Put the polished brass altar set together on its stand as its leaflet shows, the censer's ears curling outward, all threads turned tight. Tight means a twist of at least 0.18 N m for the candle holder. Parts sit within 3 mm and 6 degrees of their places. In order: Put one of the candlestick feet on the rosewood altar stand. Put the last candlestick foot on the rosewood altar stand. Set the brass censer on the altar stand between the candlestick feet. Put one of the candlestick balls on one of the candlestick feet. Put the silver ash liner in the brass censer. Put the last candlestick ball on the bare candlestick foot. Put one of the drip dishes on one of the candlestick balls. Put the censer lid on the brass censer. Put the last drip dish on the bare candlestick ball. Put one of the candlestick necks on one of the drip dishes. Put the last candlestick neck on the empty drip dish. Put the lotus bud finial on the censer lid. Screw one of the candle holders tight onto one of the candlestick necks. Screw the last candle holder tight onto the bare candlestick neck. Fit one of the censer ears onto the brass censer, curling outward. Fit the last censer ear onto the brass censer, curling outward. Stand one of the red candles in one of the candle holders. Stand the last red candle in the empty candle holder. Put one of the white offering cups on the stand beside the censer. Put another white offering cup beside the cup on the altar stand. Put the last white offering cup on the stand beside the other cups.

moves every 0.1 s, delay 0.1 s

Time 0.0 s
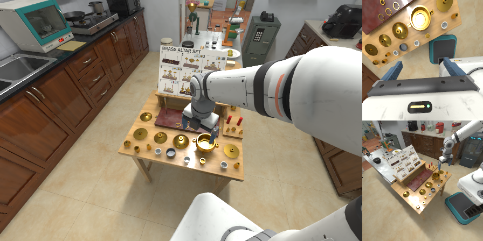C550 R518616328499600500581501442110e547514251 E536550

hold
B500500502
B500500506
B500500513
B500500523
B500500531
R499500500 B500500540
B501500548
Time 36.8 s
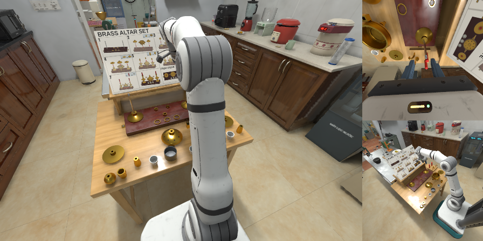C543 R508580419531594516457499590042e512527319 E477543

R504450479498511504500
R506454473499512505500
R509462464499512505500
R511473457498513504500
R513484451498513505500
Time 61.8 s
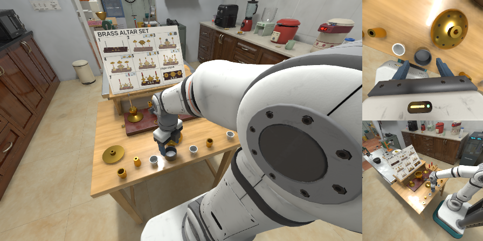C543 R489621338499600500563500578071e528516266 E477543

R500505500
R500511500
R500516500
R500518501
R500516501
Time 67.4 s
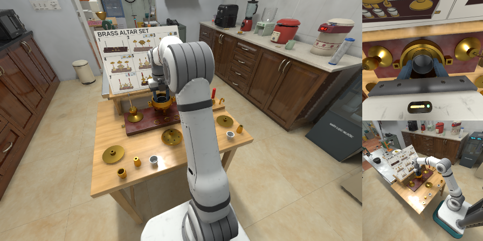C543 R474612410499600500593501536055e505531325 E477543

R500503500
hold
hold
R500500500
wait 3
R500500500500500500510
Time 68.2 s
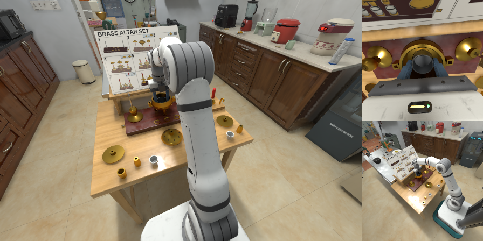C543 R474613410499600500593501536055e505531325 E477543

R500500500500500500507
hold
hold
hold
hold
R500491500
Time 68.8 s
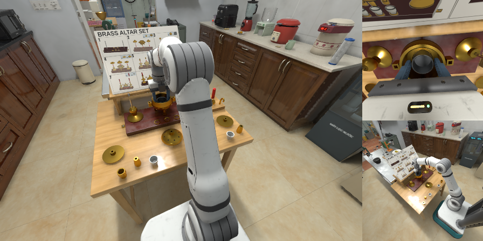C543 R474613410499600500593501536062e505531325 E477543

R500482500
R501474499499503499500
R502469500498507499500
R508464502497516499500
R516461504495525499500
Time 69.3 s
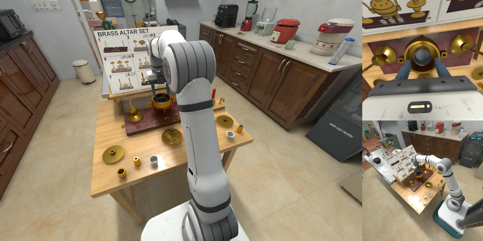C543 R475601410500600498596501529062e506530324 E477543

R524467507493530500500
R530477509493532500500
R536486511493532500500
R539493513493531501500
R542499515494531503500
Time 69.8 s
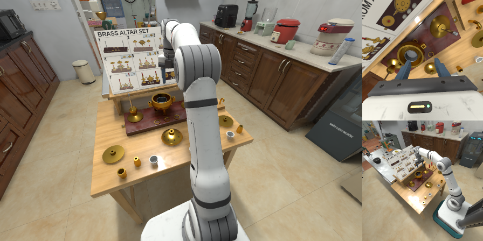C543 R490587414496599487596501473062e511533330 E477543

R544503516494531503500
R546506516495531503500
R547510518495530504497
R547511519496530505500
R545513522496531505500
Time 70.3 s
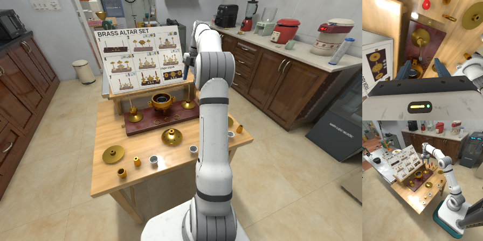C543 R514590424480597483566501425059e523540340 E477543

R541513523497531505500
R538514525498531506500
R533514528499531506500
R528516532499531506500
R521517535500531507500
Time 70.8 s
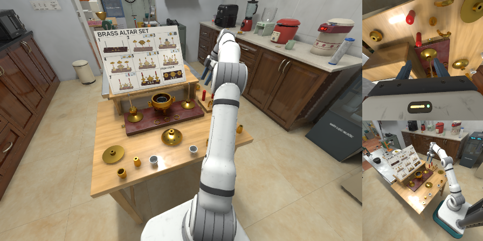C543 R535597438462593495513500401059e537550349 E477543

R515517538501531507500
R506517542502530506500
R497518545503530506500
R490519547503529505500
R485519548504527504500
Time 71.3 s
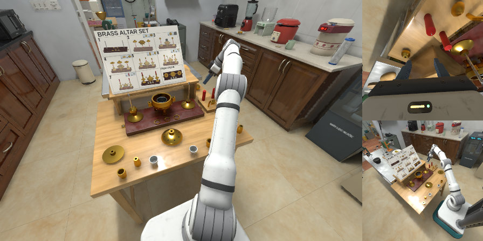C543 R539607460455587521457500410059e544562357 E477543

R482521549504527504500
R481520546505527504500
R484518535505522503500
R488514522504514502500
R493508510502507501500
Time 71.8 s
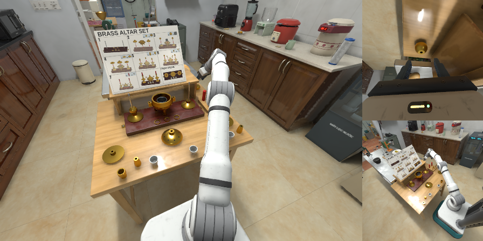C543 R531617482464582544422499437059e538572364 E477543

hold
hold
R500499500
hold
hold
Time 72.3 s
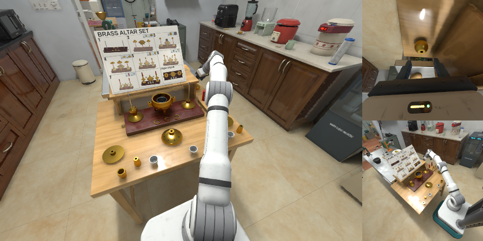C543 R529619483465581547420500440059e537572364 E477543

hold
R500507501
R500516501
R500525501
R500527500
R500525500
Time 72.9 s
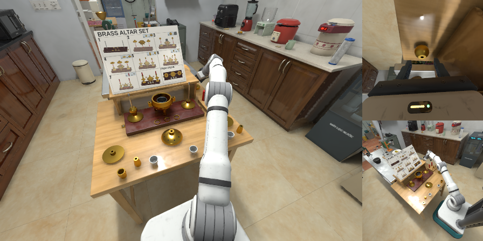C543 R529626484465581546420500440059e537574365 E477543

R500518500
R500509500
R500503499
hold
R500500500500500500460
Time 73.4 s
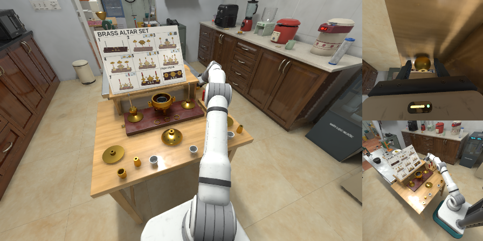C543 R529633484465581546420500440059e537575365 E477543

R500500500500500500460
R500500500500500500460
hold
R500499500500500500460
R500499500500500500460
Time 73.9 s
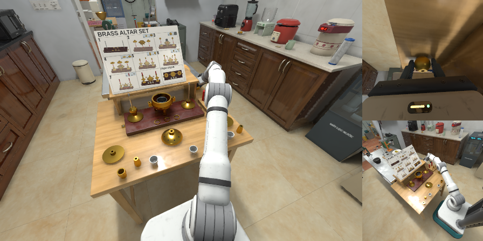C543 R529633484465581547420500440041e537575365 E477543

hold
hold
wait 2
R502492499
R504482497
R511471492500497500500
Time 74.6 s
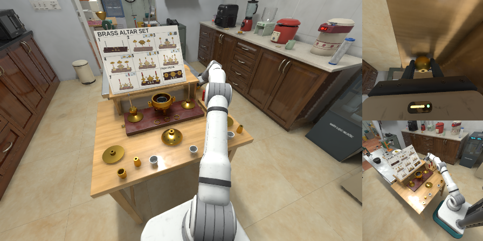C543 R530630483465581547420500440040e537574364 E477543

R517464487500495500500
R518459482500493500500
R515457477500492500500
R509458472500491500500
R502459468500491500500
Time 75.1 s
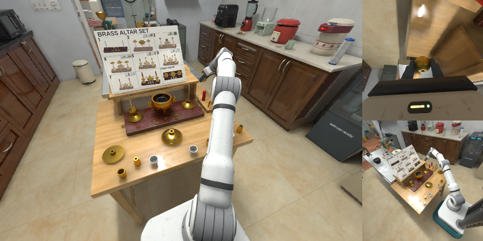C543 R537611475460581543427500432040e541566360 E477543

R493463464500490500500
R486467461499490500500
R480473460499491500500
R475477459499491500500
R471481459500491500500
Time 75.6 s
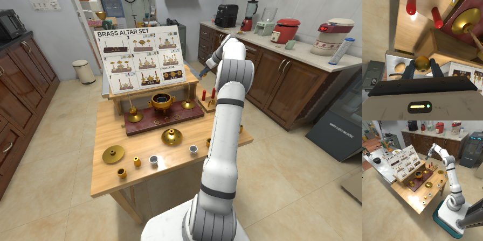C543 R532594455454581535440500420040e539546345 E477543

R470483459500491500500
R469484459499491500500
R470485460499491500500
R472489463499491500500
R476494468500492500500
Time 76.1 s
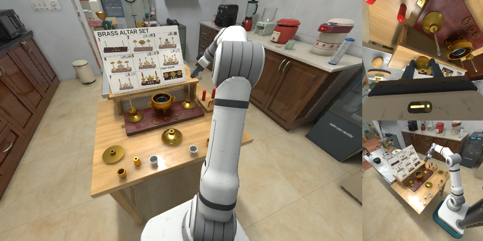C543 R516585433449582528453501412040e532531327 E477543

R484502479500495500500
R492507489499497500500
R497506497
R499502499
hold
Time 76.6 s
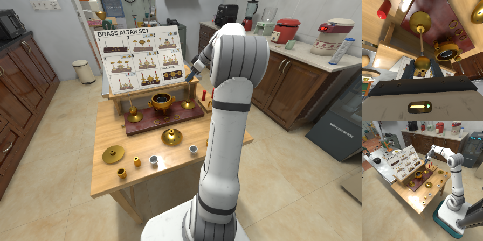C543 R510586425447582523460500408040e529527320 E477543

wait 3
R500500500
R500501500
R499503500
R500504500
R500505500
